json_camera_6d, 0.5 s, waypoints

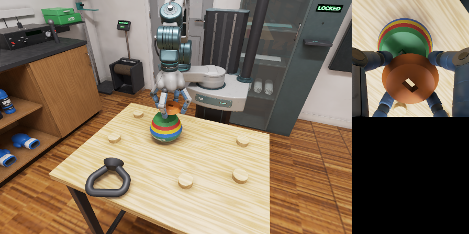R -21 -37 747, 0 82 58, 93 22 -31, 83, tips 0 -51 157, 50 0 157, 0 52 157, -52 0 157. Base. Camera 558, 0 -82 -58
{"arm": {"position": [-0.021, -0.037, 0.747], "rotation": [0.379, -0.533, 0.757, 0.926, 0.217, -0.310], "gripper": 0.083, "thumb": [0.000, -0.051, 0.157], "index": [0.050, 0.000, 0.157], "middle": [0.000, 0.052, 0.157], "ring": [-0.052, 0.000, 0.157]}, "base": [0.000, 0.000, 0.000]}

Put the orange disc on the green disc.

{"arm": {"position": [-0.042, -0.039, 0.769], "rotation": [0.389, -0.526, 0.756, 0.921, 0.231, -0.313], "gripper": 0.068, "thumb": [0.000, -0.025, 0.150], "index": [0.010, 0.000, 0.142], "middle": [-0.002, 0.011, 0.142], "ring": [-0.010, 0.000, 0.143]}, "base": [0.000, 0.000, 0.000]}
